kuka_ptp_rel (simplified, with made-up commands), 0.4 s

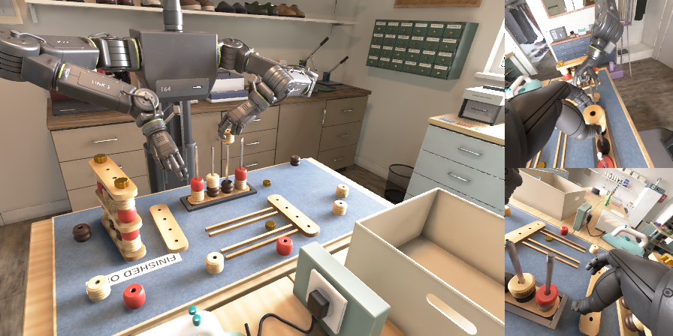R joints 102 54 -125 133 32 -55 113, 449 -131 147, 3 30 -95, 100 -9 0, 57, tips 13 4 104, 20 74 105, 5 73 105, -8 34 55, -18 32 50. L joints 73 38 -72 101 111 -69 -9, 431 26 229, -44 -12 -89, -27 96 0, 31, tips 12 -17 104, 20 -60 105, 5 -60 105, -9 -36 47, -18 -35 43. Torso joints 828. Base. Camera 1161 -347 526, -75 48 -45, 51 86 5

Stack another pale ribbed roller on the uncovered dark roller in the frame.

L: PTP_REL {A1 -1.00, A2 -0.12, A3 -0.30, A4 -0.26, A5 -0.69, A6 0.57, A7 -0.68}
L: GRIP(15.8)
